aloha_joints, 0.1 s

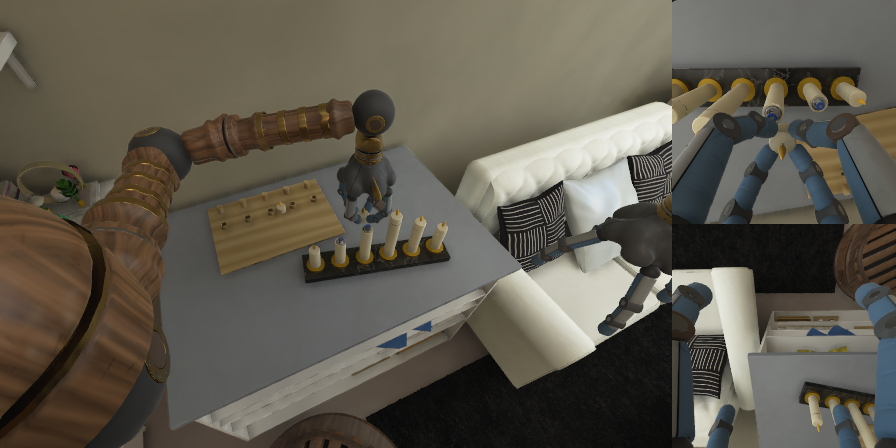R joints 68 98 -93 120 95 -83 -38, 584 -340 278, 1 -1 -100, 0 100 -1, 195, tips 0 -110 179, 109 0 179, 0 109 179, -109 0 179. L joints 45 76 -85 113 79 -100 53, 621 162 217, 0 1 -100, -97 23 0, 25, tips 0 21 179, 23 0 178, 0 -24 179, -22 0 178. Torso joints 386. Base. Head 22 50. Camera 108 27 806, 59 24 -77, 37 -93 0
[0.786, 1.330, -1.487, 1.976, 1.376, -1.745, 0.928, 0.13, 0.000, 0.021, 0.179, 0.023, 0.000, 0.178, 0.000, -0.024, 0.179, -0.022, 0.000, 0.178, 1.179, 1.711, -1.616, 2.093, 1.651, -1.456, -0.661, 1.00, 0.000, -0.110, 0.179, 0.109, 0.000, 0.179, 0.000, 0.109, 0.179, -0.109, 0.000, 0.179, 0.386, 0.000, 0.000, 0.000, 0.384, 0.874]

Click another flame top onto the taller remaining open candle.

[0.756, 1.323, -1.488, 1.977, 1.369, -1.743, 0.966, 0.05, 0.000, 0.007, 0.171, 0.006, 0.000, 0.169, 0.000, -0.002, 0.167, -0.007, -0.001, 0.170, 1.180, 1.712, -1.615, 2.094, 1.652, -1.456, -0.661, 1.00, 0.000, -0.110, 0.179, 0.109, 0.000, 0.179, 0.000, 0.109, 0.179, -0.109, 0.000, 0.179, 0.385, 0.000, 0.000, 0.000, 0.384, 0.874]
